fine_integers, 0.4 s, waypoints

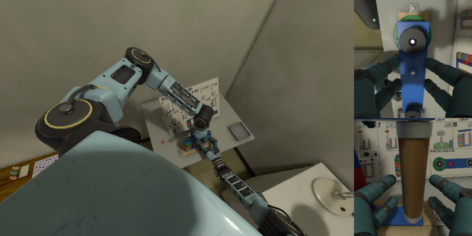R 436 85 71, 50 85 -14, 86 -51 0, 45, tips 19 -31 131, 19 30 131, -19 31 131, -19 -31 131. L 378 124 165, 1 -1 -100, 52 86 -1, 29, tips 18 22 130, 19 -23 130, -19 -23 131, -19 22 130. Base. Head 39 58. Camera 107 45 787, 41 34 -85, 63 -77 0
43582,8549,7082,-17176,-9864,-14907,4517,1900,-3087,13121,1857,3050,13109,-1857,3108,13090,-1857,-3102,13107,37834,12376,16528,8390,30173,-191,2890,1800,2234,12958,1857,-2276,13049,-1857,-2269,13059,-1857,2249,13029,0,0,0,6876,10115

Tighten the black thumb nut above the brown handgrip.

43655,8574,7017,-17173,-9862,-14910,4467,1896,-3001,13046,1857,3120,13100,-1857,3120,13029,-1857,-3100,13046,37934,12336,16464,8485,30006,-361,1402,1820,-475,11693,1957,1917,10551,-1757,1942,10361,-1757,-1940,10433,6,-30,6,6851,10116
